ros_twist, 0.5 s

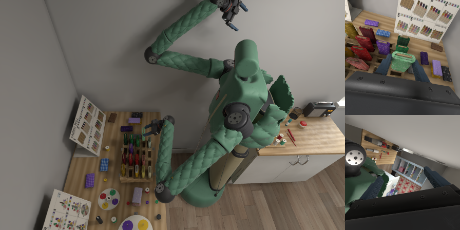R 113 -288 966, -82 -23 -52, -30 -60 74, 110. L 627 79 225, 80 12 -58, 15 -99 0, 55. Base. Camera 485 950 1462, -3 -65 -76, -99 -7 10

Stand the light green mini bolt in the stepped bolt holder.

right_twist: {linear: {x: 0.000, y: 0.000, z: 0.000}, angular: {x: 0.00, y: 0.00, z: 0.00}}
right_gripper: {position: 0.110}
left_twist: {linear: {x: 0.002, y: 0.000, z: -0.086}, angular: {x: 0.00, y: 0.00, z: 0.00}}
left_gripper: {position: 0.045}
cmd_vel: {linear: {x: 0.000, y: 0.000}, angular: {z: 0.000}}
